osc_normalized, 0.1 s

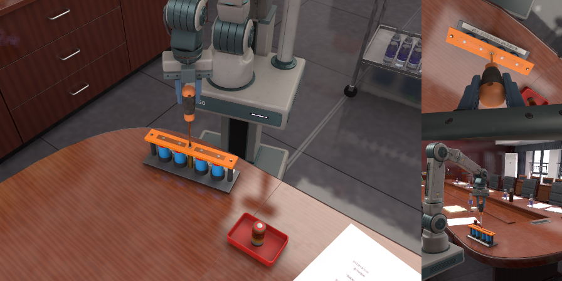R 431 4 1027, 0 -1 -100, -41 91 -1, 32. Camera 1170 320 1682, -67 -23 -71, -33 94 0

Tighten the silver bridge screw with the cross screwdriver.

[0.000, 0.000, 0.000, 0.002, -0.003, -0.354, 0.59]
